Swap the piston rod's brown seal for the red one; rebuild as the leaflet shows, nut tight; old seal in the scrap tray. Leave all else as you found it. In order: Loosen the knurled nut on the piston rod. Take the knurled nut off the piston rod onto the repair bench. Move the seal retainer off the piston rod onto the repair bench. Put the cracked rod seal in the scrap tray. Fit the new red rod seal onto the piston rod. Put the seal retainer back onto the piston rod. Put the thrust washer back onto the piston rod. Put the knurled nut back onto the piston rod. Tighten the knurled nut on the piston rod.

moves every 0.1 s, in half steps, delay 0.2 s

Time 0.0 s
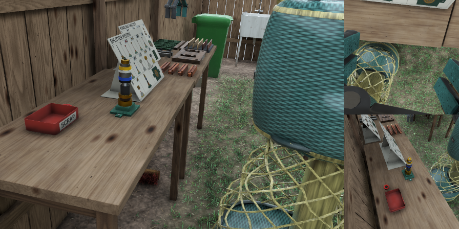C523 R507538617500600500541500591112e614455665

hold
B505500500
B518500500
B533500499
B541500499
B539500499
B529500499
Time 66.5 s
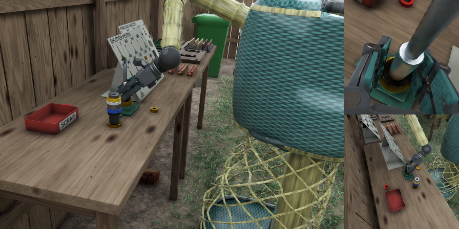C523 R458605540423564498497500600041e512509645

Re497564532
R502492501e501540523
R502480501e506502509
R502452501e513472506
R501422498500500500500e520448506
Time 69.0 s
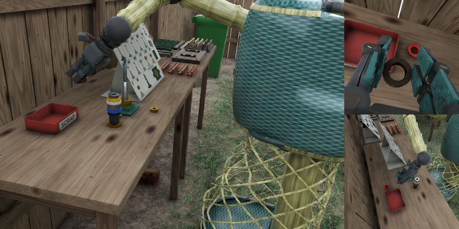C523 R415586511436574520530500595041e499512609

R436560456498512496500e477560417
R442554461498508499500e483556428
R457542471498504499500e489548449
R475528483499502502500e492540473
R488516492e496530492
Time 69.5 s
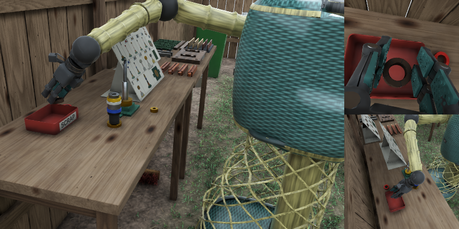C523 R400600501441577525539499592041e493528588

Re498512499
hold
hold
hold
hold
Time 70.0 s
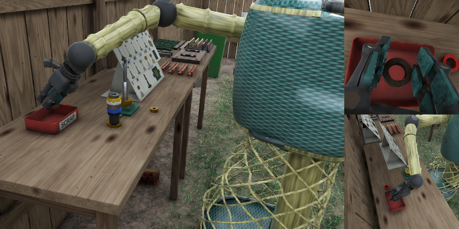C523 R399602500440576525539500592041e492531587

hold
R501500503
hold
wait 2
R499508497501500498500
R498518496499498497500
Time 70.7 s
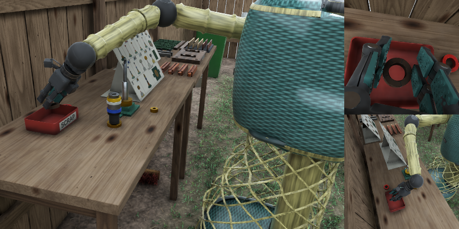C523 R399602501440576525539500592041e492531588

R498532496
R500542500500500500500e496526495
R501548498e496534495
R500546500
R500534500
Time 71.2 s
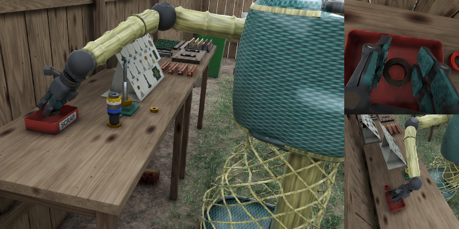C523 R398611500441577525539500592041e492537586

R500518500500500500510
R502506501
R502502501
hold
hold
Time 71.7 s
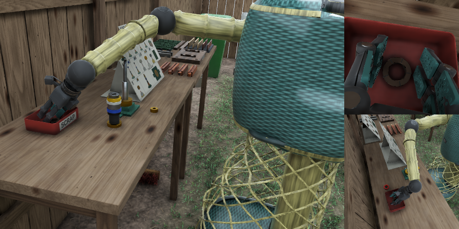C523 R398616500441577525539500592051e492539586

hold
R501494498
R501482498e500486500
R500466500e499470502
R500454500e499454502
R500448500e500448500
R500448500e502450501
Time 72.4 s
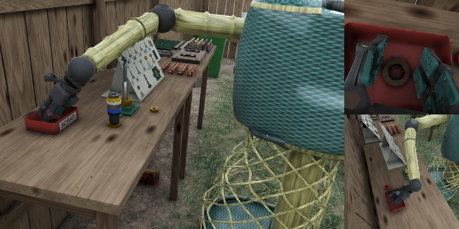C523 R398611500441577525539500592052e492533586

R500460500e499462502
R500466500e500466500
R500470500e500466500
R501482498e500478500
hold
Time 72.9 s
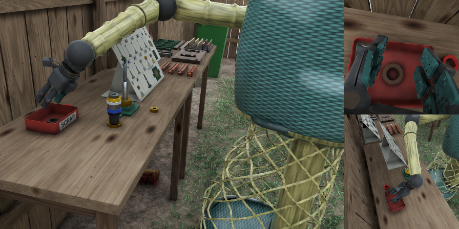C523 R398599500441577525539500592052e492522586

hold
hold
hold
R502488504500500500519
R500480510500504500500
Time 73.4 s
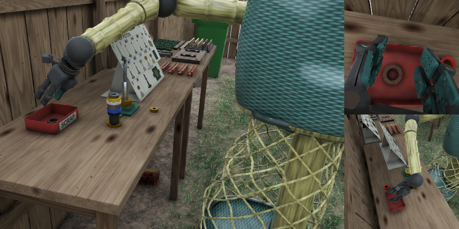C523 R398598500441577525539500592052e491521585

R500484529498514499500
R501494544498526496500
R501504559497538493500e500514510
R502512564495546494500e497524505
R504518568495552494500e499522504
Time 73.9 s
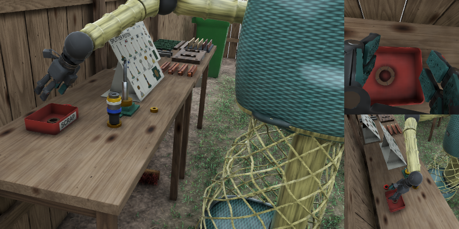C523 R399595509448579534555500584070e492520588

R503520567495552494500e498522499
R504524565495552494500e499530502
R504524565493554496500e498536503
R504530561493552496500
R503534553492548497500
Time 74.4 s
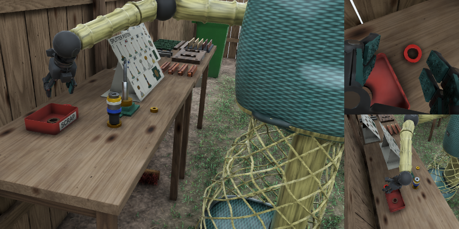C523 R399600526471583547586500551070e491528589

R502540543494538498500
R502546533497528498500
R500540517498514499500e501536498
R501532506e502526501
R502516501
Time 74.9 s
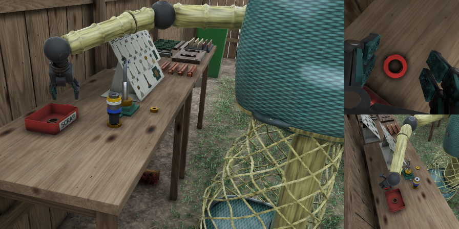C523 R400611538492586550599500517070e491537589

hold
hold
hold
R497512498499502502500
R496524495499502502484
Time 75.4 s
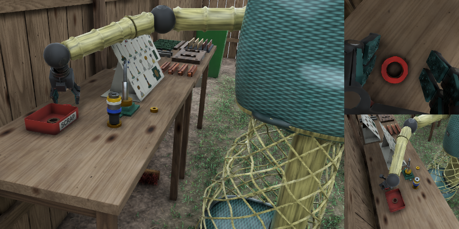C523 R400615538492587549599500517071e491538590

R496520495
R498506499500500500464
hold
hold
hold
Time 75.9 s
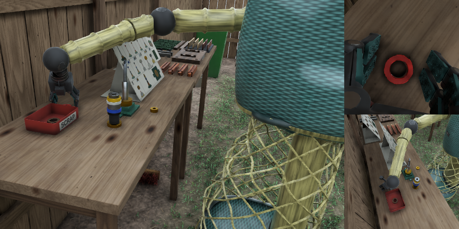C523 R399618538492587549599500516043e491540588

hold
hold
hold
R500488500500500500490
R503470499500498500500
R515446496500492500500e498468528
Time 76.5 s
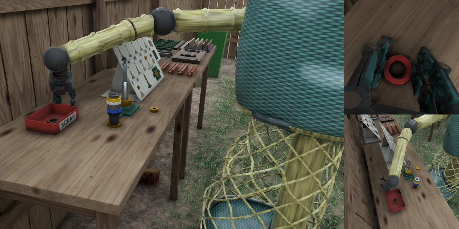C523 R399617538492587549599500516042e491540588

R529426493500484500500e499452548
R551422489500472500500e503438567
R572428483501464498500e509434576
R587440479499458497500e512442578
R593452476499456497500e515448573
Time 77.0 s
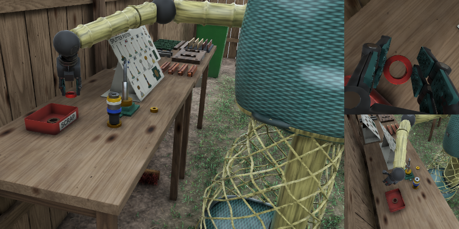C523 R412598534479586546592501540042e492525603

R598460477499454497500e517452567
R599466478499454497500e517462560
R601470477499454497500e517466553
R602476475501456498500e516472545
R603482473501456498500e515476539
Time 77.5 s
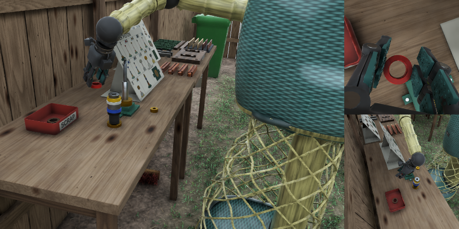C523 R437588529463586534569501572042e497513621

R605492474499454497500e515478535
R605506474499454497500e513488531
R602522475501454498500e508504524
R592548475501454498500e503520521
R580570479499454497500e501532520
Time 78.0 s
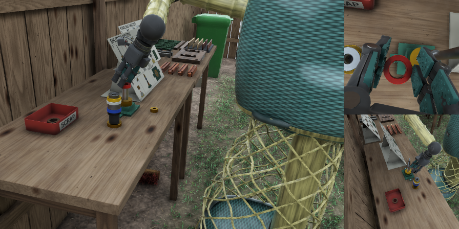C523 R465588522452586516532501595042e500509630

R559588484499460497500e498544513
R540596491501466498500e496552509
R522592493500478500500e494554501
R509578497498490499500e496548499
R504554501e497534501
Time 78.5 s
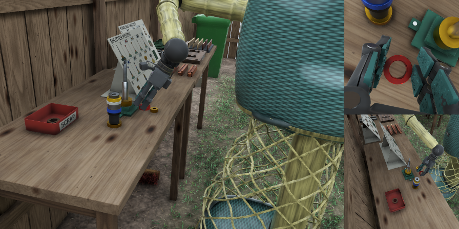C523 R479610519450586500499500600042e499520632

R502530501e498520499
R501510498e499508502
R501506498
R500506500500500500500
hold
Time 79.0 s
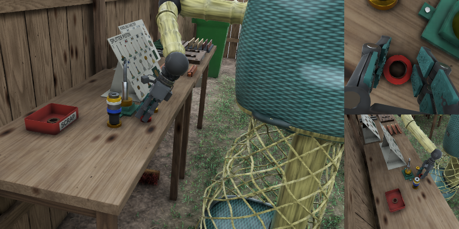C523 R480618519450587499498500600042e499525632

hold
R498502499
R498500499500500500520
hold
R500498500
hold
R500496500500500500514
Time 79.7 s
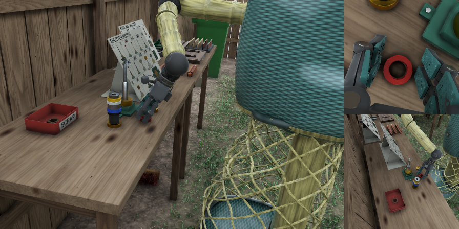C523 R480618518450587498497500600062e499525632

R500488500
R500480500501500503500
R503480499500500514500
R507484500499500526500
R513490499498500535500e493508478
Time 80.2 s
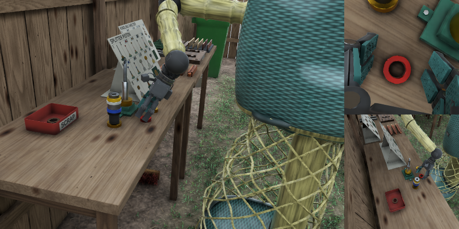C523 R480615519448585499497500600076e499523631

R517494500499500540500e489512470
R513502499500500532500e489512470
R503508499501500520500e493516478
R500506500500500510500e496508488
R500502500
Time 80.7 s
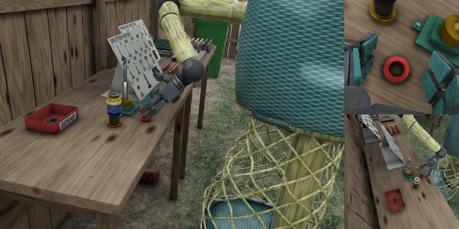C523 R483613519425567498497500600076e497525625

hold
hold
R493512500
R486524500500500500484
R488520499
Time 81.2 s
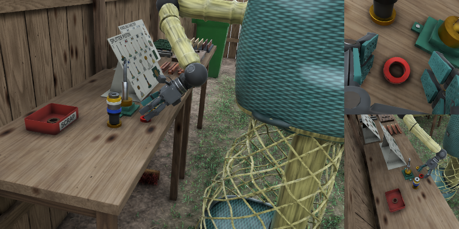C523 R482615518424564498497500600076e497526624

hold
hold
R502500501500500500475
R500500500
hold
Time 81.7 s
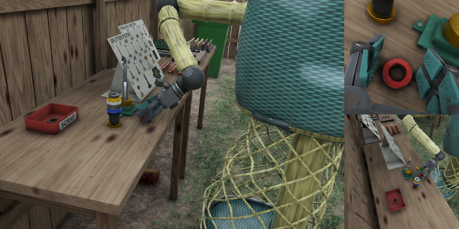C523 R481618518424564498497500600057e497527624

hold
R500498500
R500488500
R500474500500500500490
R499450502
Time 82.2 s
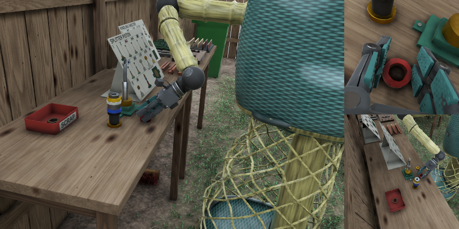C523 R481617518424564498497500600042e497526624

R498428503
R493412507e514442522
R485402512e520436535
R479402520e526434537
R476406525e530434545
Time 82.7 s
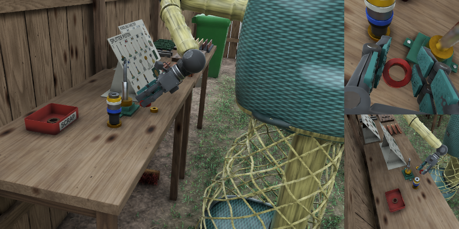C523 R479596520424565498497500600041e500512630

R468406529e535436548
R463410533e538442550
R459414540e542446555
R455422545e544452552
R452428545e543460554
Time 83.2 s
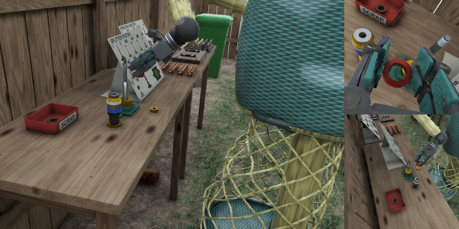C523 R470571529424565498497500600041e510495644

R454436543e541468547
R461458536e530482537
R472486527
R484518516
R494544505
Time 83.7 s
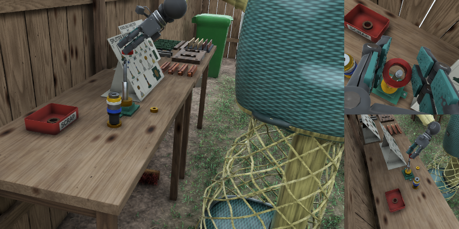C523 R459558539424564498497500600041e519488656

R497562501
R498568499e480546494
R500570500e481554496
R502566501
R502550501
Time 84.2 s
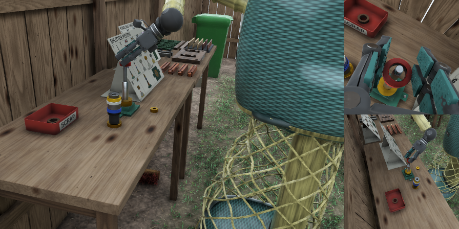C523 R458576540424564498497500600041e515499655

R501532498
R501514498
hold
hold
R500500500
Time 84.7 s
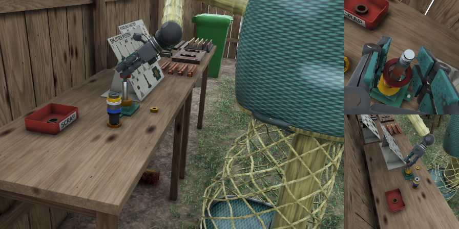C523 R458582540423564498497500600041e513504655

R500502500
R498508499
R499516497
R499524497
R498526499
R498524499
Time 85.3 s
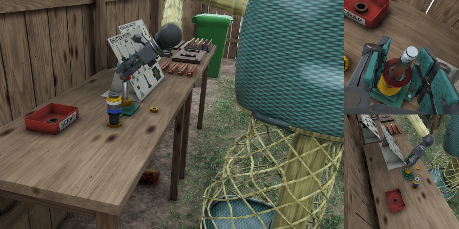C523 R458586540423564498497500600041e512506654

R500524500
R500536500
R500550500e491540496
R497564501e489548495
R497568501e490552493
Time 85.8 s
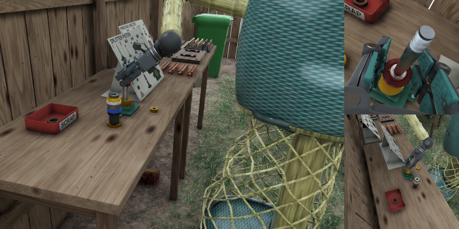C523 R458594540423564498497500600041e511512653

R500564500e492548494
R500556500
R500544500
R500532500
hold
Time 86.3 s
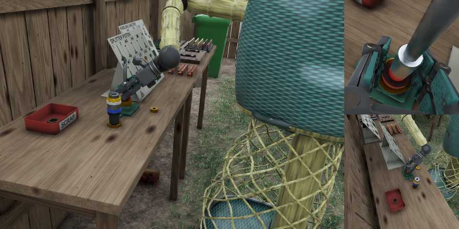C523 R458605540423563498497500600042e509521652

hold
R500514500
R500504500501500496536
R500500500
hold
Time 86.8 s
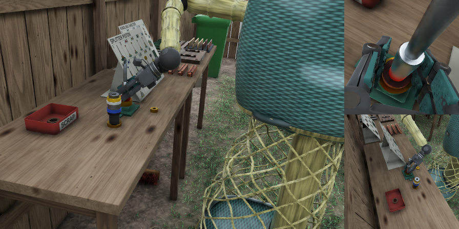C523 R458605540423563498497500600042e509521652

hold
hold
hold
R503500499
R512498501
R524498500
